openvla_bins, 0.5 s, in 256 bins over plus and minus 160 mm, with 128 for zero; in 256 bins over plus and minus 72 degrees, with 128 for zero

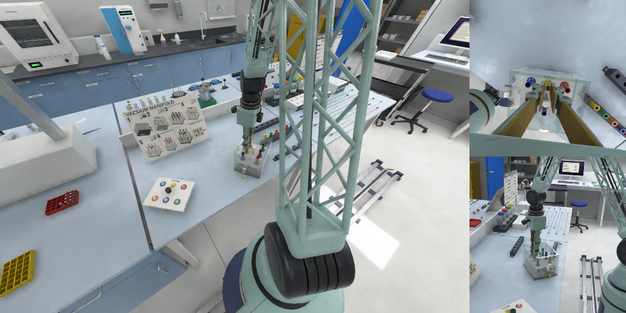R 67 -65 857, 0 67 74, 40 -68 62, 14. Base. Head -33 48. Camera 727, 0 -67 -74

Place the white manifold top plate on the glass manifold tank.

128 122 122 128 128 128 42 128 128 128 128 128
